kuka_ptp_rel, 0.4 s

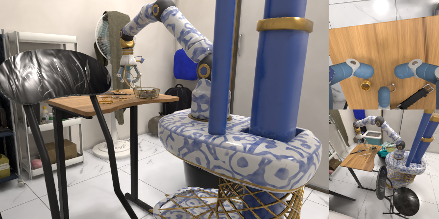R joints 1 41 -9 69 4 71 -153, 616 -77 737, -2 -4 -100, -80 60 -1, 32, tips 0 -24 133, 21 12 133, -21 12 132. Torso joints 273. Base. Camera -406 757 875, 66 -72 -21, -73 -68 2

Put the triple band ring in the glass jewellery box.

PTP_REL {A1 -1.40, A2 7.60, A3 1.90, A4 -12.30, A5 1.45, A6 4.35, A7 3.49}
GRIP(32.5)
